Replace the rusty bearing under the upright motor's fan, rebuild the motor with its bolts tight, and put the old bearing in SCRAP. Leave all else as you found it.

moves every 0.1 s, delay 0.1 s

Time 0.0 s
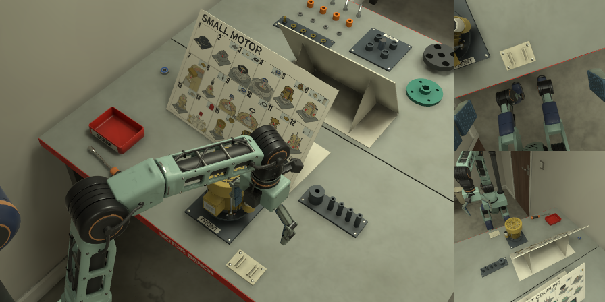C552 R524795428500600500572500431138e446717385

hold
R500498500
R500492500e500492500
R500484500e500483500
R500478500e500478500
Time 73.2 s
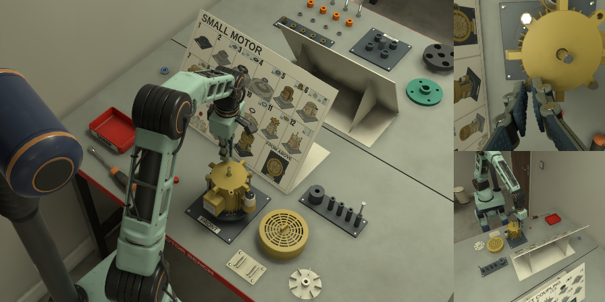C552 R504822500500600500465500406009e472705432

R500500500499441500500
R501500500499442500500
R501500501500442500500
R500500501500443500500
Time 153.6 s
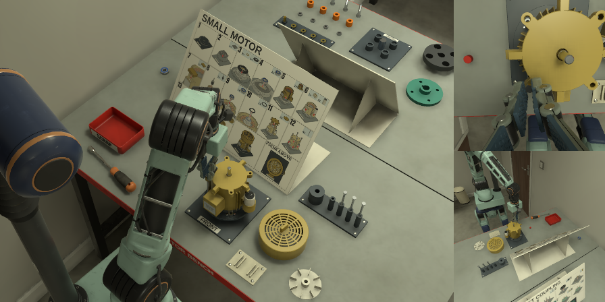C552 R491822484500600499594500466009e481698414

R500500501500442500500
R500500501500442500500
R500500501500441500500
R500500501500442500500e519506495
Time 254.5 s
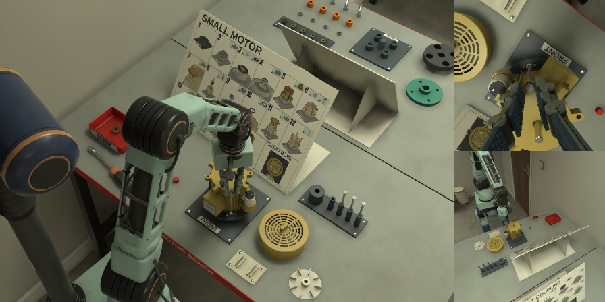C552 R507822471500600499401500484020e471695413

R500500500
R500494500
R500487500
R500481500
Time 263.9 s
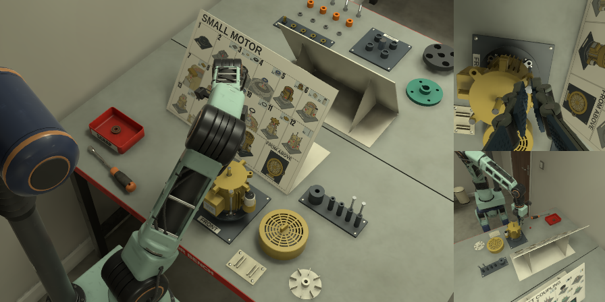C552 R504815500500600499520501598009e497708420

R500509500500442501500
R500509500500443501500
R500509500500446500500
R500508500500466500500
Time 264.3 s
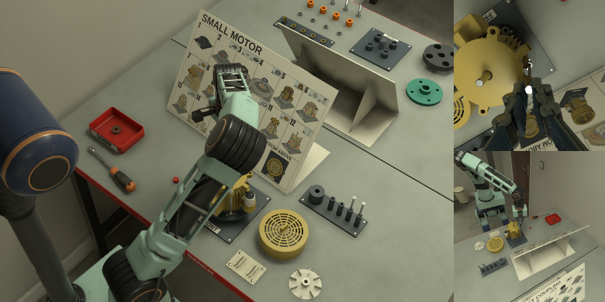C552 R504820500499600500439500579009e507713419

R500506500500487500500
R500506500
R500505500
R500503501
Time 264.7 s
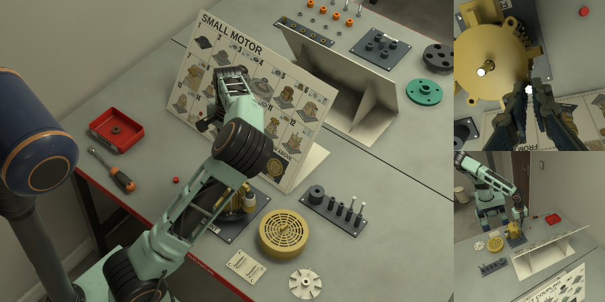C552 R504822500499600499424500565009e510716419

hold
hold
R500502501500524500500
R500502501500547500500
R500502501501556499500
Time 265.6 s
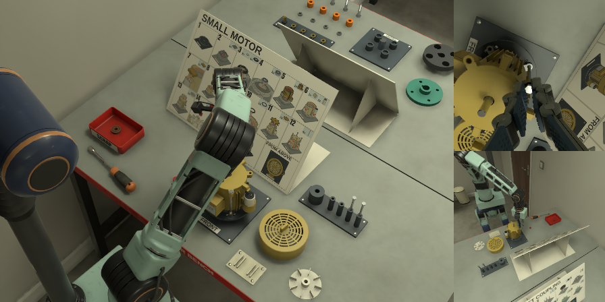C552 R504822500500600500511500599009e501711421

R500502501501557500500
R500502501500558500500
R500502501500557500500
R500502501500557500500
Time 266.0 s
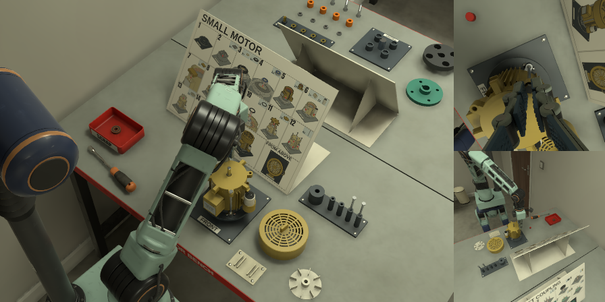C552 R504822500500600500581500558009e494708423

R500502502500559500500
R500502502500557500500
R500502502501557500500
R500502501501558500500
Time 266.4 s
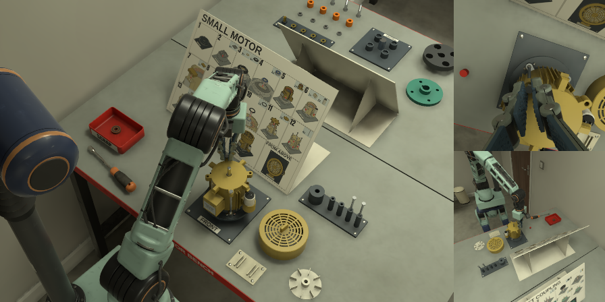C552 R504822500499600500598500479009e488706426

R500502501500558500500
R500502501500558500500
R500502501500558500500
R501502501500557500500
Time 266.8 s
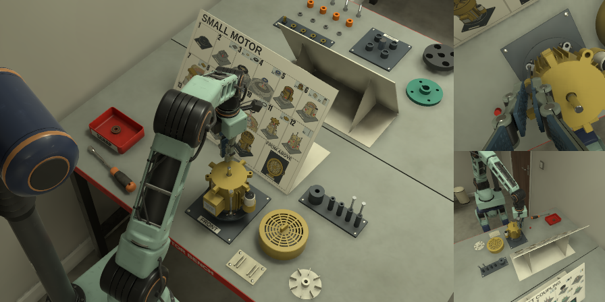C552 R504822500500600500548500413009e481705428

R501502501500558500500
R500502501500557500500
R500502501500558500500e489501505
R500502501500559500500
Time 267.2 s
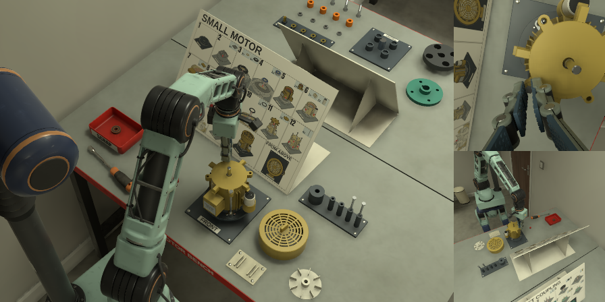C552 R504822500500600500468500405009e476705430

R500502501500558500500
R500502501500557500500
R500502501500553500510
R500502501500533500507
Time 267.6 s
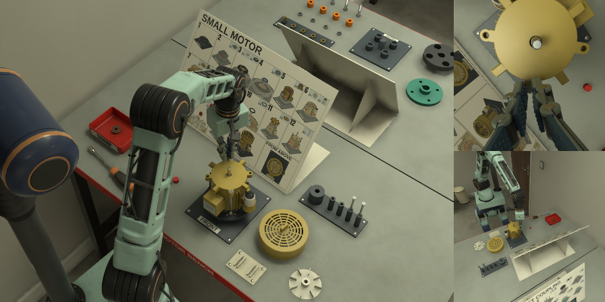C552 R504822500500600500407500462009e471705432

R500501501500513500500
hold
hold
hold
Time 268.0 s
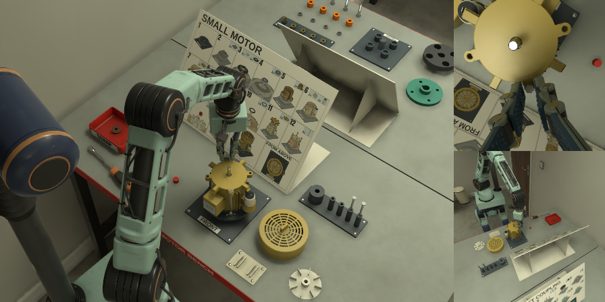C552 R504823500500600500400500491016e469706434

hold
hold
R500500500500476500500
R500500500500451500500
R502500499500442499500
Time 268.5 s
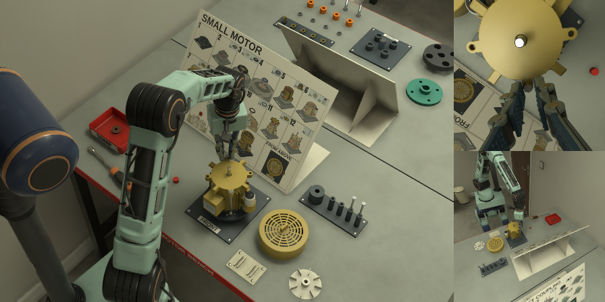C552 R504822501500600500409500458016e471705433

R502501498499442499500
R501501499499443500500
R500500500500442501500
R501500500500442501500e517500493
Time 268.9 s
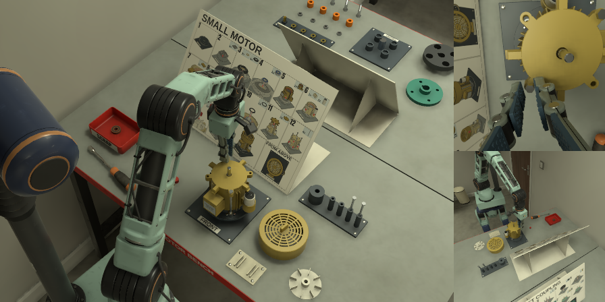C552 R504823500500600500464500407016e475705431

R500500500500442500500
R500500500500441500500
R500500500500441500500
R500500500500442500500
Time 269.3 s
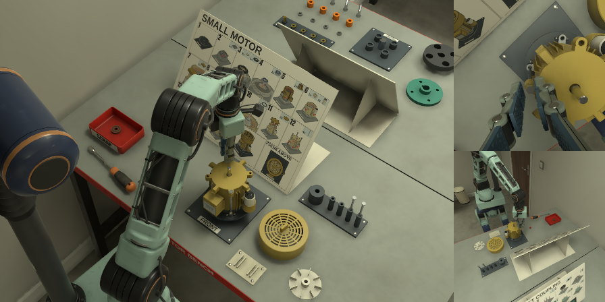C552 R504823500500600500548500413016e481705428

R500500500500442500500
R500500500500441500500
R500500500500442500500
R500500500500442500500
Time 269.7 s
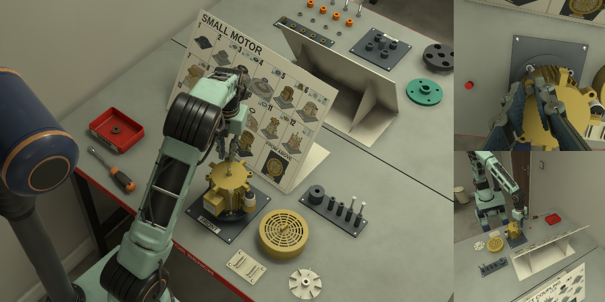C552 R504823500500600500598500480016e487706426

R500500500499441500500e519506494
R500500500499443500500
R501500500500441500500
R500500500500441500500
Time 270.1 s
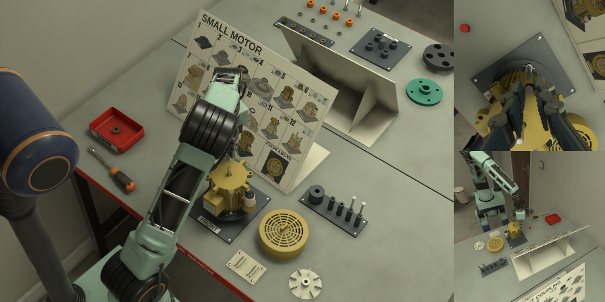C552 R504823500500600500571500570016e495709423

R500500500500442500500
R500500500500442500500
R500500500500442500500
R500500500499442500500
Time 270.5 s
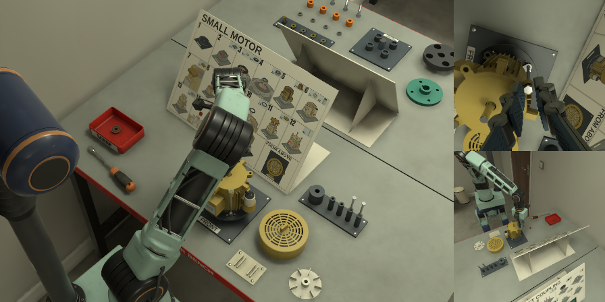C552 R504822500500600500503500600016e501711421

R500500500499446500484
R500500500500466500500
hold
hold
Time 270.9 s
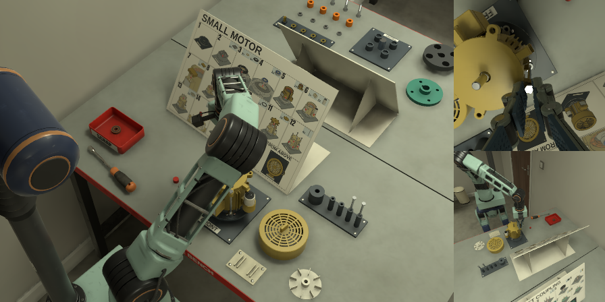C552 R504823500500600500443500582010e507714420

R499500501500500501500
hold
hold
hold
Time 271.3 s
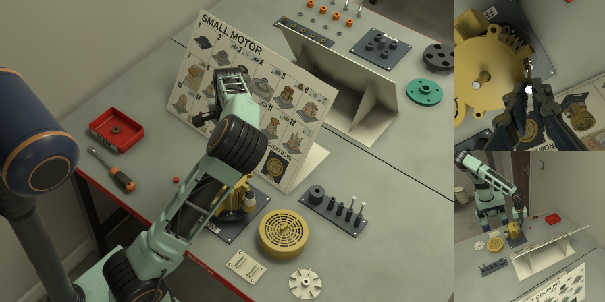C552 R504823500499600500443500582009e507715420

R499500501500525500500
R499500501500549500500e487492504
R499500501500558500500
R499500501500558500500
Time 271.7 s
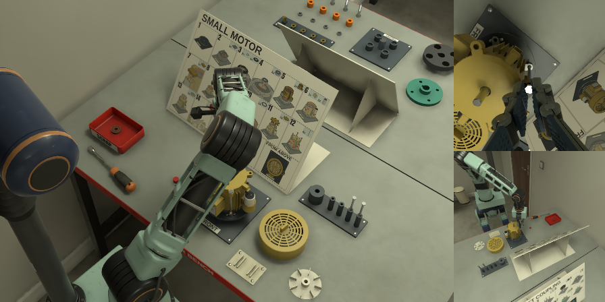C552 R504823500499600500486500599009e504713420

R499500501500558499500
R499500501500560499500
R499500501500559500500
R499500501501559500500
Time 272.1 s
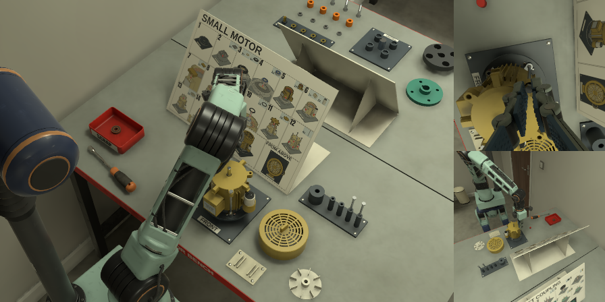C552 R504823500500600499566501575009e497709423

R499500502501559500500
R500500502500559500500
R500500502500560500500
R500500502500559499500
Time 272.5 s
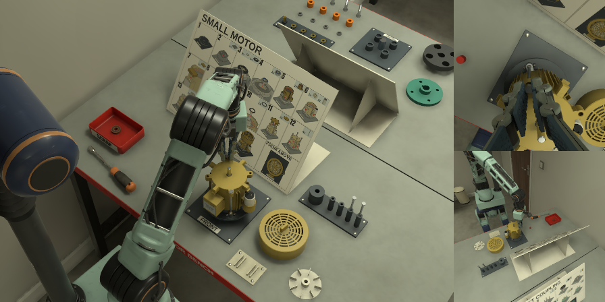C552 R504823500499600499600501497009e490707425

R500500502501558499500
R500500502501558500500
R500500501501558500500e490498503
R500500501500559499500
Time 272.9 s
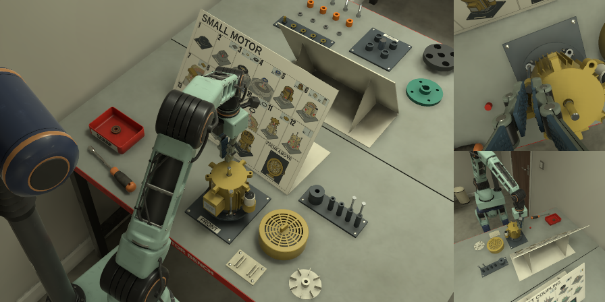C552 R504823500499600499564500423009e483706428

R500500501500560500500
R501500501501558500500
R501500501500558499500
R500500501500558499500
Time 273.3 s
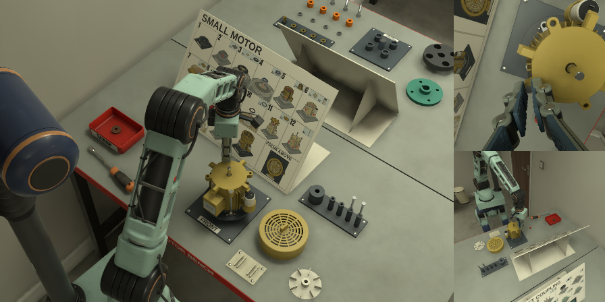C552 R504823500500600499470499404009e477705430

R500500501500559499500
R500500501501559500500
R500500501500558500500
R500499501500553499510
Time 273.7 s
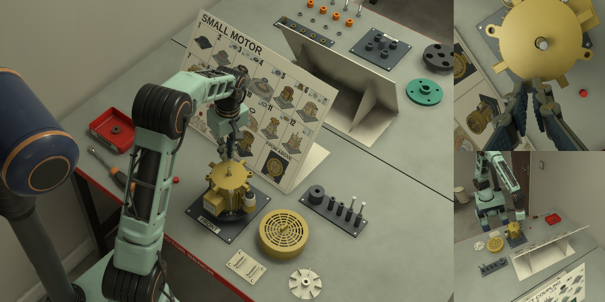C552 R504823500500600500412500452009e472705432

R500499501500534499507
hold
R501501499500502500500
hold
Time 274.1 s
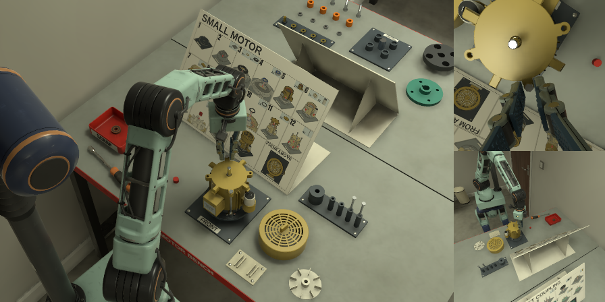C552 R504822500500600500400500491016e468705434

hold
hold
R500500500500475500500
R500500500500451500500
R501500499500443500500
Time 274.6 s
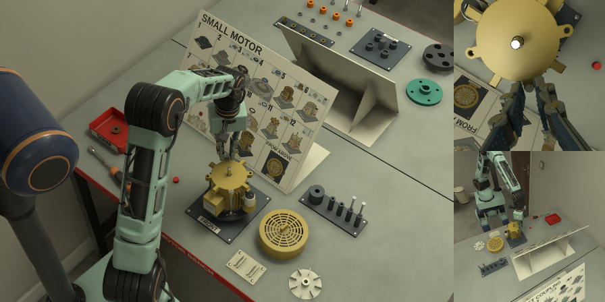C552 R504822500500600500403500477016e469705433

R500500499500441500500
R500500500500442500500
R500500500500441500500
R500500500499441500500e517501494
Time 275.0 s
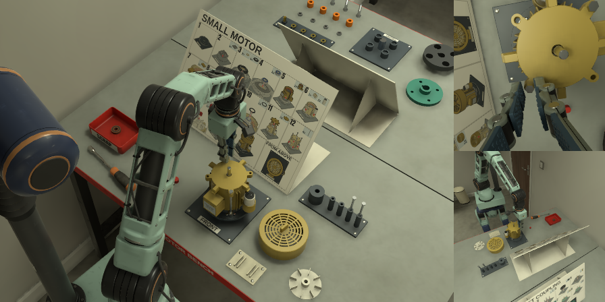C552 R504822500500600500453500412016e475705431

R500500500499441500500
R500500500500441500500
R500500500500442501500
R500500500500442500500
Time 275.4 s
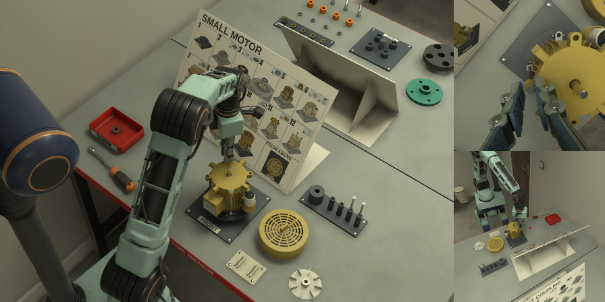C552 R504823500500600500548500412016e483705428

R500500500500441500500
R500500500500442500500
R500500500500443500500
R500500500499442500500
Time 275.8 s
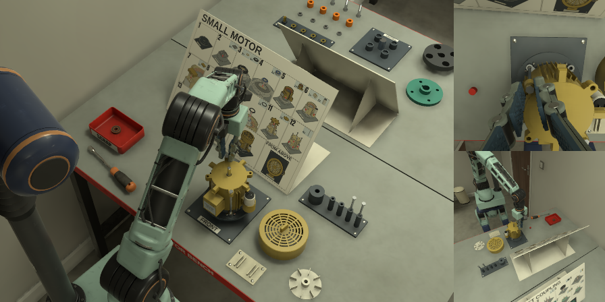C552 R504822500500600500595500470016e487706426

R500500500499441500500
R500500500500442500500
R500500500500443501500
R500500500500442501500e520508494
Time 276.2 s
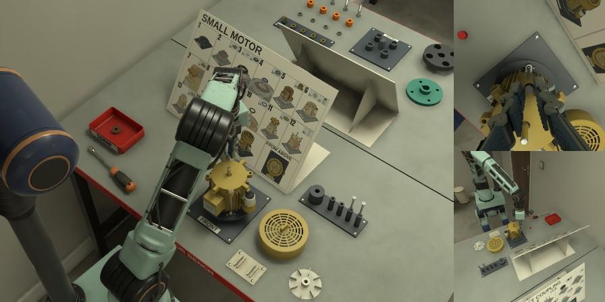C552 R504822500500600500584500554016e493708424

R500500501500441500500
R500501500500441500500
R499500500500441500500
R500500500500442500500
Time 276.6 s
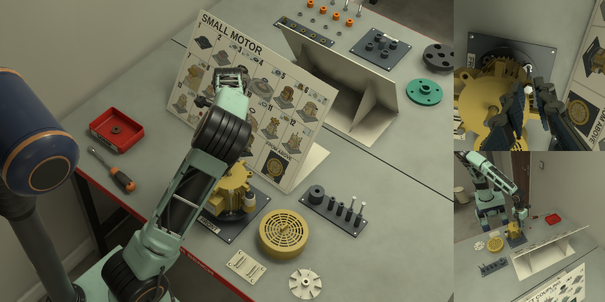C552 R504822500500600500514500599016e501711422

R500500500500447500484
R500500500500465500500
R500500500500487500500
hold
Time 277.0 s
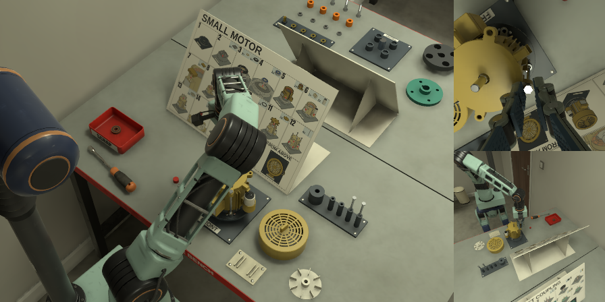C552 R504822500500600500445500583011e507714420

hold
hold
hold
hold
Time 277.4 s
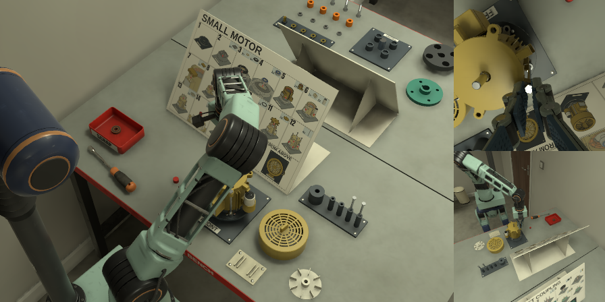C552 R504823500500600500443500582009e507714420

R499500501500524500500
R499500501500549500500e487493504
R499500501500558500500
R499500501500558500500
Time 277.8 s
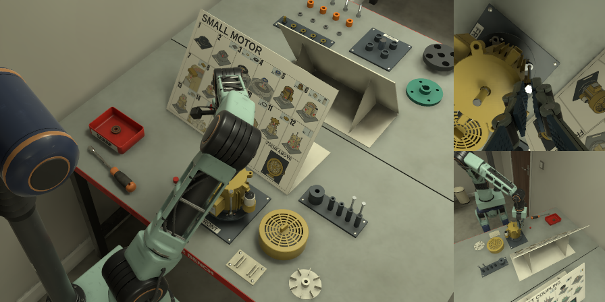C552 R504823500500600499485500599009e504713421

R499500501500559500500
R499500501500559500500
R499500501500558499500
R499500501500559499500
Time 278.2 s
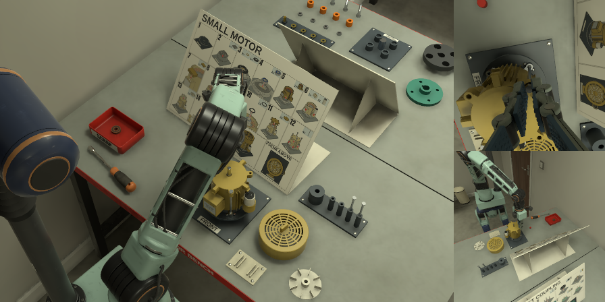C552 R504823500499600499566501575009e497709423

R500500501500559500500
R500500501501560500500
R500500502501559499500
R500500502500559499500
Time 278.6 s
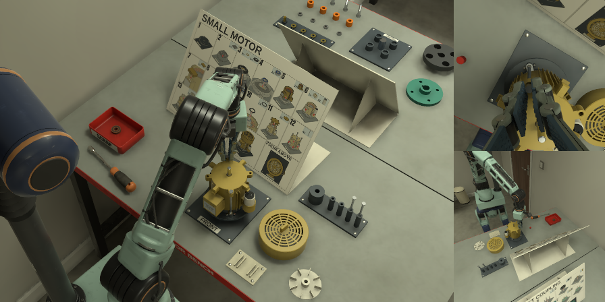C552 R504823500500600500599500487009e488706426

R500500502500559500500
R500500501501558500500
R500500501501560500500e489498504
R500500501500560499500
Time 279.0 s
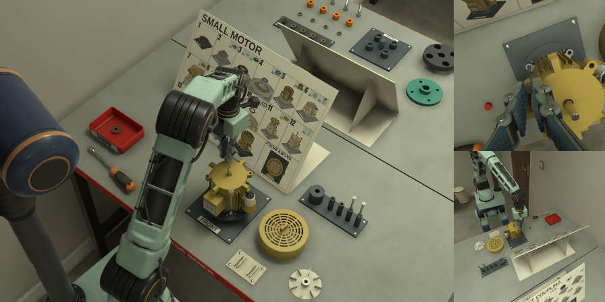C552 R504823500500600499563500422009e483706428

R500500501500558499500
R500500501501558500500
R501500501501558500500
R500500501500559499500
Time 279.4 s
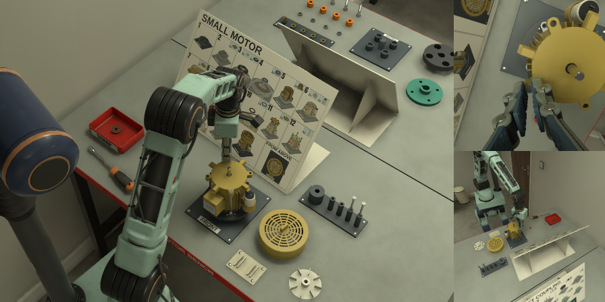C552 R504823500499600500469500405009e477705430

R500500501500558499500
R500500501500557500500
R500500501500558500500
R500499501500554499510
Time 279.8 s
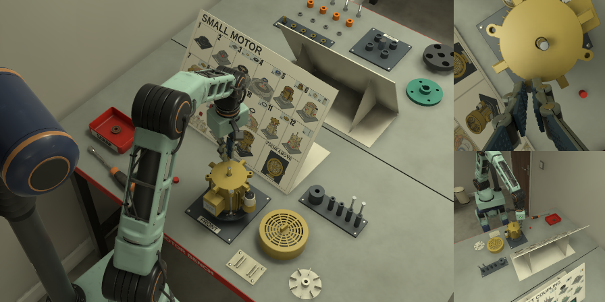C552 R504822500500600500412500452009e472705432

R500499501500534499507
hold
R500501499500502500500
R500501499
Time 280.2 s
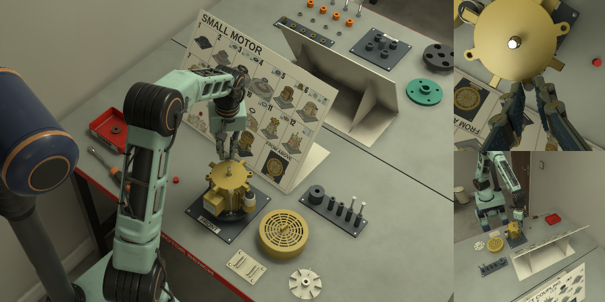C552 R504822500501600500400501491016e468705434

hold
hold
R500500500500475500500
R500500500500451500500
R501500500500442500500
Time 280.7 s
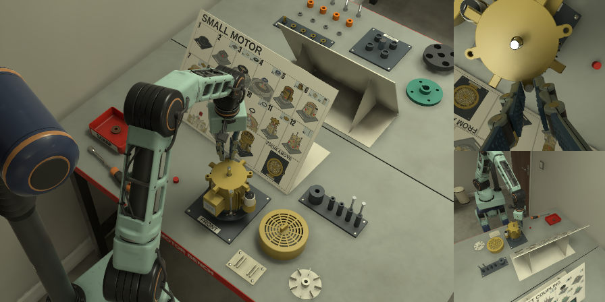C552 R504822500500600500402500478016e469705433

R501500500500442500500
R500500500500442500500e517499493
R500500499500441500500
R500500499500442500500
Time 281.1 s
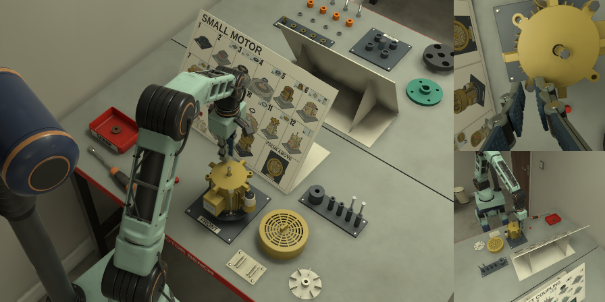C552 R504822500500600500454500411016e475705431

R500500500499442500500
R500500500499442500500
R500500500500442501500
R500500500500442501500
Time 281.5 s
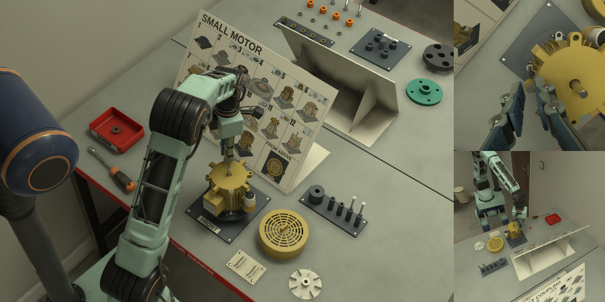C552 R504822500500600500538499408016e481705428

R500500500500441500500
R500500501500442500500
R500500500500442500500
R500500500500442500500
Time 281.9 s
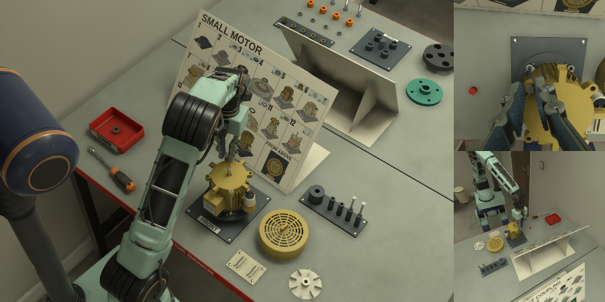C552 R504822500500600500595500470016e487706426

R500500500500443500500
R500500500500442500500e518506494
R500500500500442500500
R500501500500442500500
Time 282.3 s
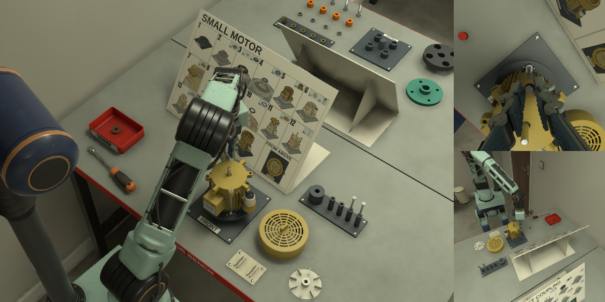C552 R504822500500600500584500553016e493708424

R500500500500441500500
R500500500500442500500
R500500500500442500500
R500501500500443500500
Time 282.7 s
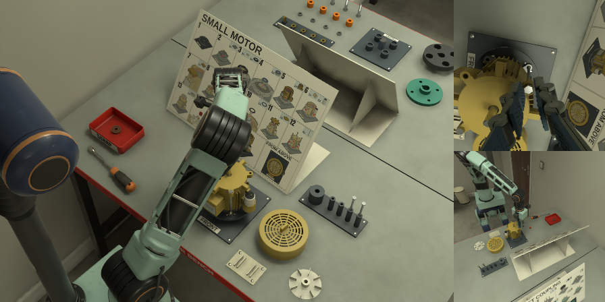C552 R504822500499600500513500599016e501711421

R500500500500446500484
R500500500500465500500e513508497
hold
hold
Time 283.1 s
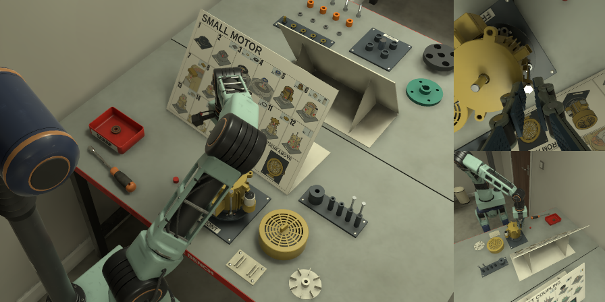C552 R504823500499600500444500583010e507715420

hold
hold
hold
hold
R500500501500524500500
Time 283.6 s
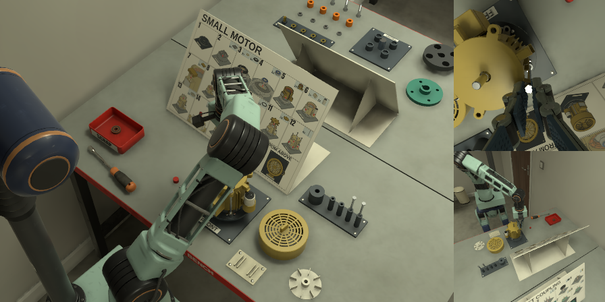C552 R504823500499600500443500582009e508715420

R500500501500549500500
R500500501500558500500
R500500501500559499500
R499500501500558499500
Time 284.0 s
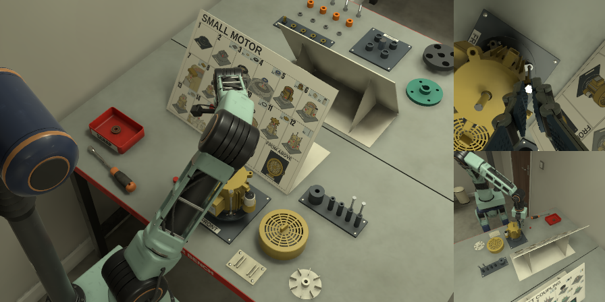C552 R504823500499600500496500600009e502712421

R499500501500559500500
R500500501500560500500
R500500501500558500500
R500500501500558499500
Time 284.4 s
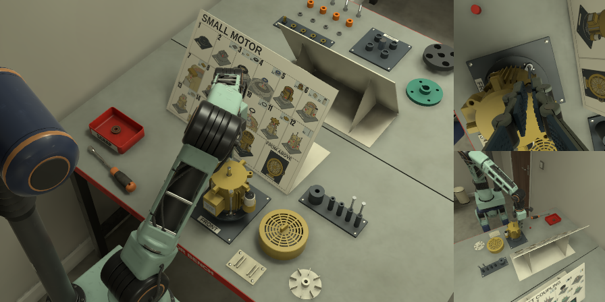C552 R504823500499600499574501567009e495708424

R500500501500559499500e486496504
R500500501500558500500
R500500501501558500500
R500500501501558499500
